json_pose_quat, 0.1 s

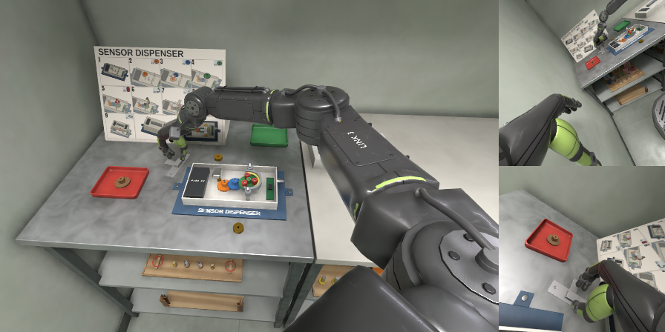R 660 -187 840, 1 1 -100, 82 57 2, 24, tips 15 28 125, 23 66 126, 7 66 126, -10 41 66, -22 39 60. L 268 415 1075, 0 0 -100, -85 53 0, 96, tips 15 12 123, 21 -106 124, 4 -106 125, -13 -107 122, -28 -104 102. Base. Head -36 45. Camera 88 -46 1343, 57 -41 -71, -59 -81 0
{"right": {"position": [0.660, -0.187, 0.840], "rotation": [0.004, 0.465, 0.885, 0.008], "gripper": 0.024, "thumb": [0.015, 0.028, 0.125], "index": [0.023, 0.066, 0.126], "middle": [0.007, 0.066, 0.126], "ring": [-0.010, 0.041, 0.066], "little": [-0.022, 0.039, 0.060]}, "left": {"position": [0.268, 0.415, 1.075], "rotation": [0.001, 0.487, -0.874, -0.001], "gripper": 0.096, "thumb": [0.015, 0.012, 0.123], "index": [0.021, -0.106, 0.124], "middle": [0.004, -0.106, 0.125], "ring": [-0.013, -0.107, 0.122], "little": [-0.028, -0.104, 0.102]}, "base": [0.000, 0.000, 0.000], "head": [-0.628, 0.788]}

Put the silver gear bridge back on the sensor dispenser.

{"right": {"position": [0.657, -0.187, 0.834], "rotation": [0.004, 0.461, 0.887, 0.008], "thumb": [0.015, 0.027, 0.125], "index": [0.023, 0.067, 0.126], "middle": [0.007, 0.067, 0.125], "little": [-0.021, 0.039, 0.060]}, "head": [-0.625, 0.788]}
